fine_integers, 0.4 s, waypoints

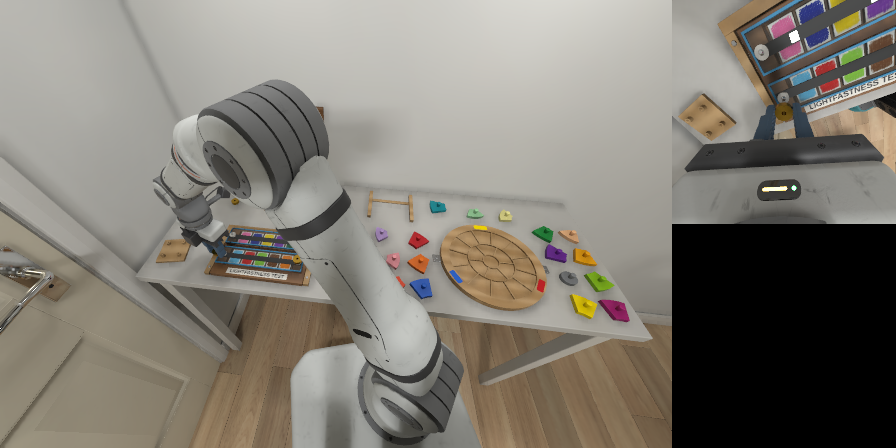R 440 399 882, 0 1 -100, -58 -82 -1, 24. Base. Camera 0 138 1444, 65 -10 -75, -15 -99 0
44026,39881,88152,-29841,9466,-10,2412,0,0,0

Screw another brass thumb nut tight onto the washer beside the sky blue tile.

45019,39172,87856,-29807,9613,-18,1434,-2,0,0
